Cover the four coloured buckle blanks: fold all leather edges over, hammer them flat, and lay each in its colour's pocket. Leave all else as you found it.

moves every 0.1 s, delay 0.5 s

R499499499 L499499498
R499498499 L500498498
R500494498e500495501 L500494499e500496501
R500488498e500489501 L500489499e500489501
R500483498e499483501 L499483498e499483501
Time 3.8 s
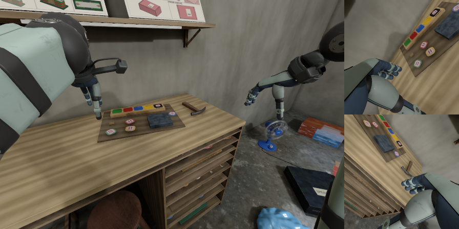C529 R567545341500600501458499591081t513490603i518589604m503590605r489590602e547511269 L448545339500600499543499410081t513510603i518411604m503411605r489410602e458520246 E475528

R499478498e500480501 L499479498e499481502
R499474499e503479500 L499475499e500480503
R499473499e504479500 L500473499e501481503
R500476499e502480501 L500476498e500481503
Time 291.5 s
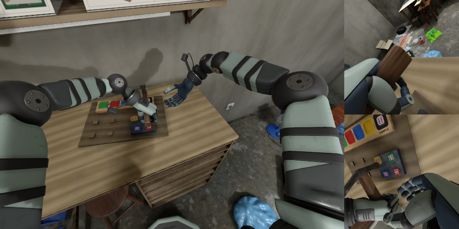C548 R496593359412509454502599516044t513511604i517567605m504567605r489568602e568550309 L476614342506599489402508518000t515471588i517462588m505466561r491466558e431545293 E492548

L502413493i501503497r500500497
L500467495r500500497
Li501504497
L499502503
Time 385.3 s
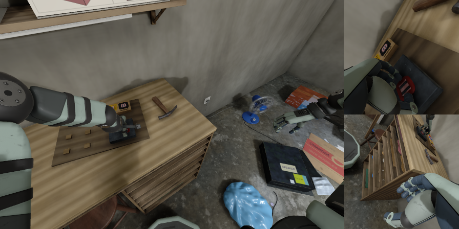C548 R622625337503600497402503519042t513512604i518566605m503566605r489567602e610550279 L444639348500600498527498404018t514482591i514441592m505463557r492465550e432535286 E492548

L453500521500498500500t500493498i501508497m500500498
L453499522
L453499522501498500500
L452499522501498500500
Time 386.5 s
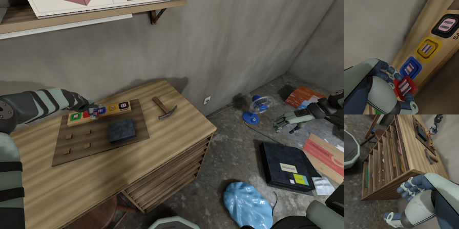C548 R622625337503600497402503519042t513512604i518566605m503566605r489567602e610551279 L396637373501600498532498405018t514482591i514441592m505463553r492464548e415550288 E492548

hold
hold
L501504499500502500500
L501509499500504500500
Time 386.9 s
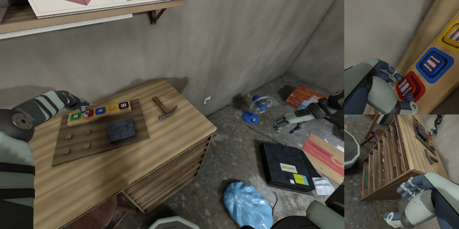C548 R622625337503600497402503519042t513512604i518566605m503566605r489567602e611551279 L388640377501600498533498406018t514482591i514441592m505463553r492464548e414561290 E492548

L501510499
L500507499
hold
Lt500495498i501506498r500500499
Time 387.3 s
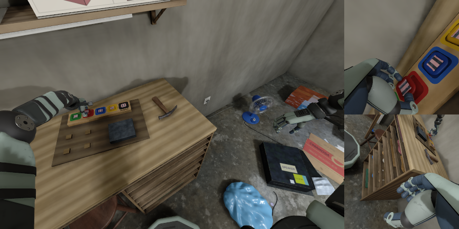C548 R622625337503600497402503519042t513512604i518566605m503566605r489567602e610551279 L388641377501600498531498405018t514482591i514441592m505463553r492464548e413562291 E492548

Lt500498499i500502499r500500499
Lt500501500i500499500r500500501
Lr500500501
Lt500502500i500498501
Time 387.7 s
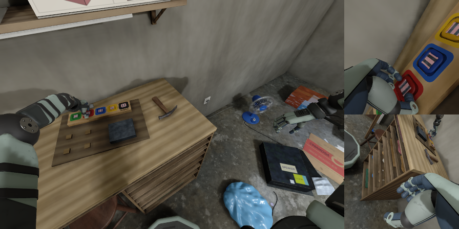C548 R622625337503600497402503519042t513512604i518566605m503566605r489567602e610551279 L388643377500600499529499404018t514482591i514441592m505463553r492464548e413564291 E492548

hold
Lt499504500i499495501
Lt499505500i499493501
Lt499505500
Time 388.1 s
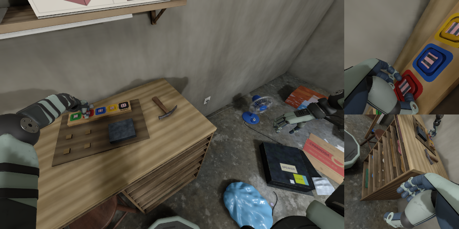C548 R622625338503600497402503519042t513512604i518566605m503566605r489567602e610551279 L388643377501600499529499404019t514483591i514441591m505463553r492464548e413564291 E492548

Lt500502500i499493501
Lt500501500
hold
hold
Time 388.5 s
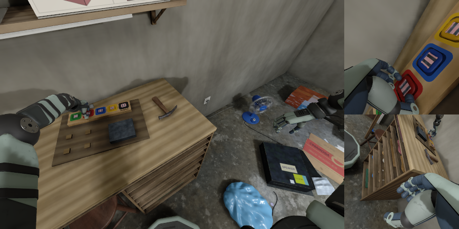C548 R622625338503600497402503519042t513512604i518566605m503566605r489567602e610551279 L388643377501600499529499404023t514486591i514439591m505463553r492464548e413564291 E492548

Lt500498499i500499500m500501509r500502508
Lt500497500i500502500r500502507
R499498498t500498500i500502500m500502500r500502500 Lt500494499i501505499m500500506r500501504
R500495496t500495500i500505500m500505500r500506500 L499497498t500493499i501507499m500500498r500500498
R501492493t500491500i500508500m500509500r500509500 L500492498m500500497
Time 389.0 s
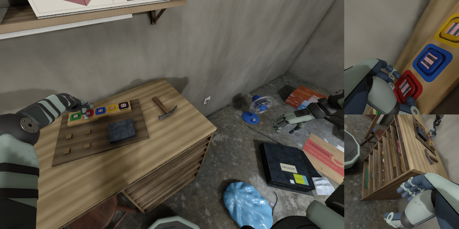C548 R622625338503600497402503519042t513512604i518566605m503566605r489567602e610551279 L388643378500600499529499404028t513489591i513434591m505463553r492464548e413564291 E492548

R502489490t500489500i500510500m500511500r500510500 L499485498t500503500i499497501m500500502r500500502
R502488489t500488500i500511500m500511500r500510500 L499481496500501500500i499494501
R502488489t500488500i500512500m500511500r500511500 L498479486503503501500t500509501i499491501
R502488489t500489499i500511499m500511500r500511500 L497478475505506501500t499510504i499491504
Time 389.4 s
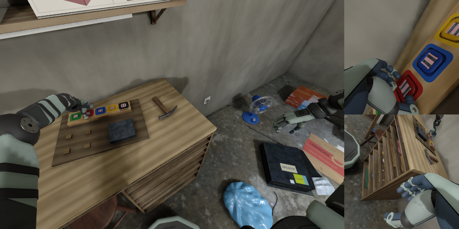C548 R622624337503600497402503519047t513510604i518569605m503569605r489570602e610550278 L388642377501600498529498404019t513482590i514439590m505464559r492466553e413564291 E492548

R502488488m500508500r500506500 L496475464507508501500t499511508i499490507
R502488489r500505500 L496472459509510501500t499511511i500489511
R502488490 L496470457509510501500t500511511i500492511e472467454
R502489491t500499500i500501500 L497471457509510501500t502511507i500492507e474473452
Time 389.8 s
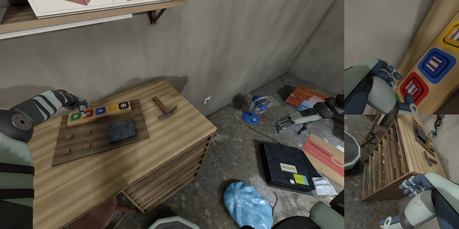C548 R624620333503600497402503519076t512495605i518584606m503583605r489583602e611546275 L387635374500600501526501404027t513488591i513433591m505463562r492466555e412557288 E492548

R502491491 L497474460508510501500t501510501i500493501
R502492492 L497476464507509501500t500506499i501493499
R502492493 L498480470506508500500
R501493494 L498484476505506500500
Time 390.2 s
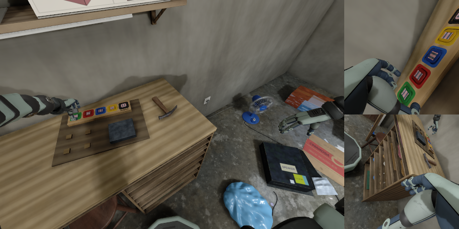C548 R625616330503600497402503519081t512490603i518588604m503589605r489590602e611543272 L386624360499599512515512402046t513500602i512420603m505463562r492466555e401539272 E492548

R500495496 L498491485
hold
hold
L500500500500500500500
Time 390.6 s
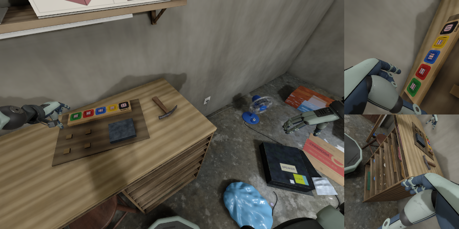C548 R626613327503600497402503519081t512490603i518588605m503589605r489590602e611540269 L385614346500597524502524403060t513510604i513412604m505463562r492466555e394532254 E492548

hold
R500499498
hold
hold
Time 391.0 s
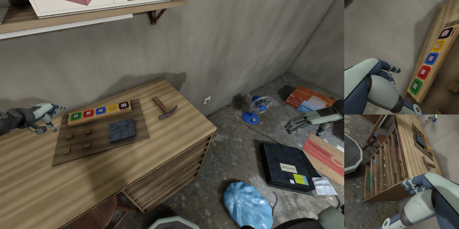C548 R626611326503600497402503519081t512490603i518588605m503589605r489590602e611539269 L385612343500597526499526403061t513510603i513411604m505463562r492466555e392531250 E492548

hold
hold
L500500499
hold
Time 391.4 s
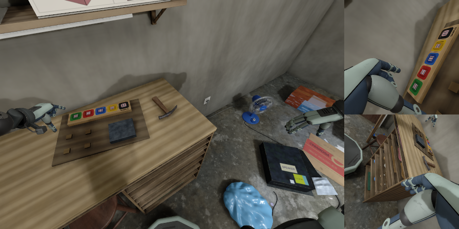C548 R626611326503600497402503519081t512490603i518588605m503589605r489590602e611539269 L385612342500597526499526403061t513510603i513411604m505463562r492466555e392531249 E492548

hold
hold
hold
hold
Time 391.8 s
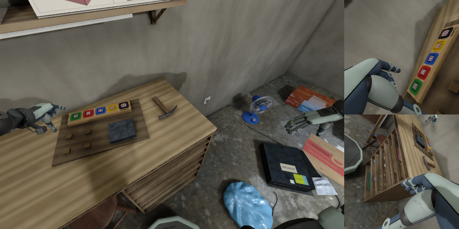C548 R626612326503600497402503519081t512490603i518588605m503589605r489590602e611539269 L385612343500597526499526403061t513510603i513411604m505463562r492466555e392531249 E492548

hold
hold
hold
hold
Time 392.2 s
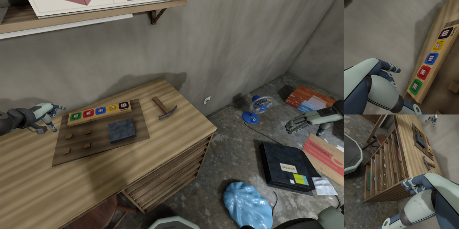C548 R626612326503600497402503519081t512490603i518588605m503589605r489590602e611539269 L385612343500597526499526403061t513510603i513411604m505463562r492466555e392531249 E492548

done
